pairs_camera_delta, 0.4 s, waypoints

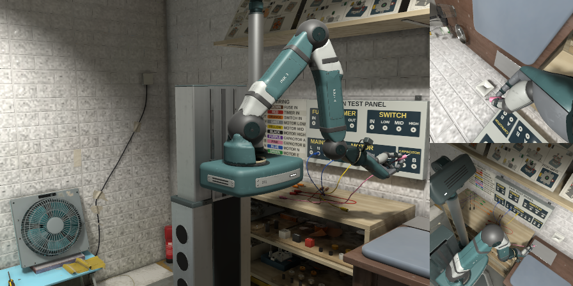R 610 55 1276, 90 -32 30, 34 94 -1, 0, tips 16 35 124, 16 56 126, 6 45 63. Base. Camera 457, -1 -99 -14

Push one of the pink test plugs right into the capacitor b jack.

position x=+51 y=-34 z=-67 rotation rx=+1.8 ry=+8.5 rz=-9.0 grip=-1 thumb thumb_x=+1 thumb_y=+15 thumb_z=-5 index index_x=+2 index_y=-15 index_z=-6 middle middle_x=+0 middle_y=+0 middle_z=+0 | base forward=+0 left=+0 turn_left=-0.1
